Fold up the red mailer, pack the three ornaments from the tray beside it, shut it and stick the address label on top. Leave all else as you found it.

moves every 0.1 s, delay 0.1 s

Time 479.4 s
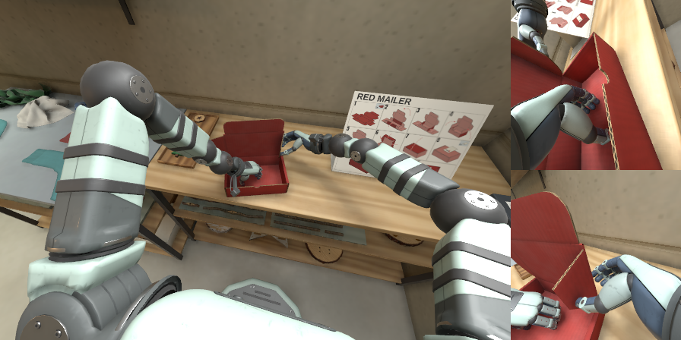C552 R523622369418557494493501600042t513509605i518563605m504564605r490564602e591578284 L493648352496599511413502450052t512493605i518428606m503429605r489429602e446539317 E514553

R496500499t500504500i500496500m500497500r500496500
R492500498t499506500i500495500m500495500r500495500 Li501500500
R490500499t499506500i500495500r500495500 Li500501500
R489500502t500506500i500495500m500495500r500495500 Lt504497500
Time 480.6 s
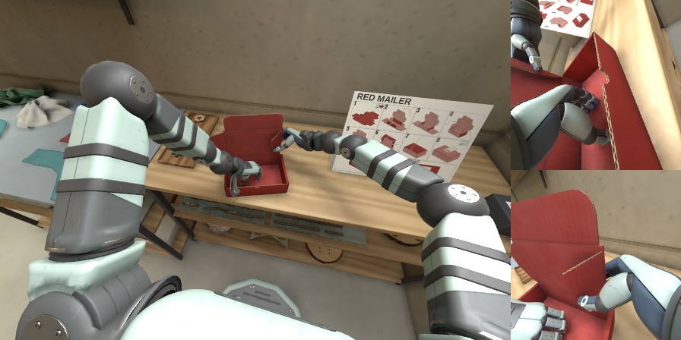C552 R517621372418557494493501600024t512512605i518549606m504549605r490549602e586578287 L493648352496599511413502450052t512493604i518428605m503429605r489429602e446539317 E514553

R499500503m500495500r500494500 Lt504495500
hold
Rt501522496i499489496m500496498r500497499 Lt505494500
Rt503537488i498480491m500493495r501495498 Li500504500
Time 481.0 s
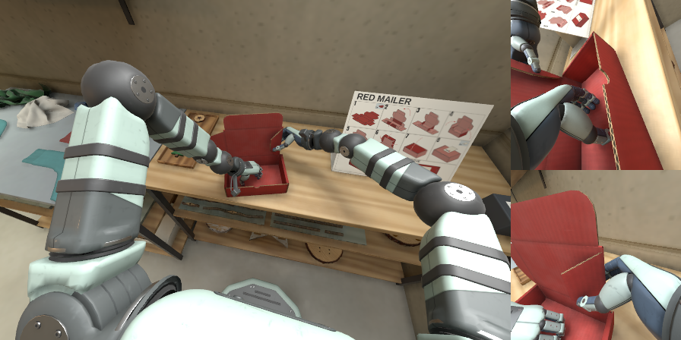C552 R516621373418557494493501600023t512511605i518548606m503545606r489544603e585578287 L493648352495599511413501450052t512493605i518428605m503429605r489429602e447539317 E514553

Rt505544481i498476487m501490493r501493496
Rt504531485m501490493r501492496 Lt505493500i500505500
Rt503526489i497481491m501489495r501496498
R500500499t501513496i499490496m500494498r500498499
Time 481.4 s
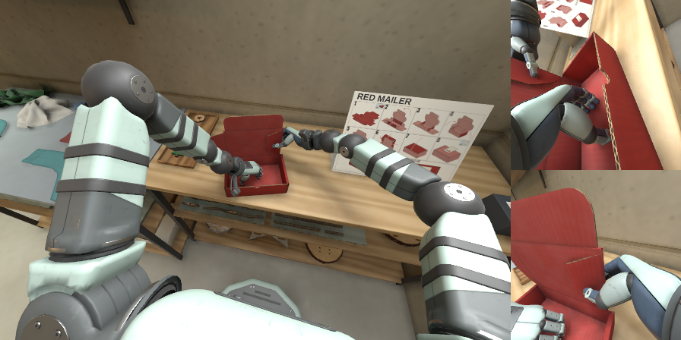C552 R516621373418557494493501600001t513527602i518541604m504542603r489542602e585578287 L493648352495599511413501450052t512493604i518428605m503429605r489429602e447539316 E514553

R500500498t500500499i501500500m500501500r500501500 Li500506501
R500500496t500500499i500502499 Lt505492500
R500500496m500502499r500502500
R502500497t500501500i500502500m500502500
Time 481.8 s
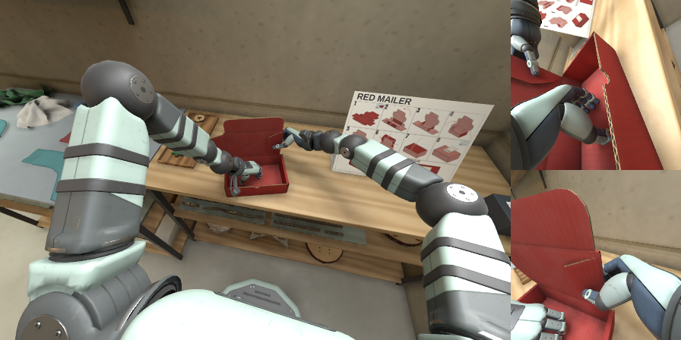C552 R516621372418557494493501600006t512524603i519542604m503543604r489543602e585578287 L493648352496599511413502450051t513493604i518428605m503429605r489429602e446539317 E514553

R504500497t501500500i500502500m500502500r500501500 Lt504492500i499507500
R507499497t501496500i500506500m500506500r500505500
R510500498t501491501i500515500m501512500r500512500
R513500498t501487501i500521500m501519500r501515499
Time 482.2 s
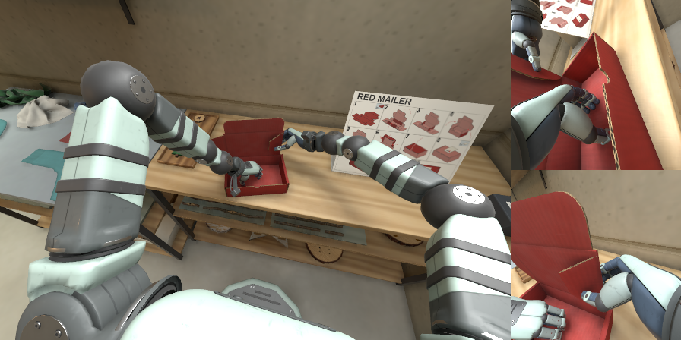C552 R518621371418557494493500600015t512520603i519547604m503548604r489549603e587577286 L493648352496599511413502450051t513493604i518428606m503429605r489429602e446539317 E514553

R515500498t501488501i498517500m500515501r501517498
R518499499t501490500i498506501m500507501r500509500 Li500508500
R522500499t500498500i499499501m499500501r500503500
R527500500t500503500r500498501
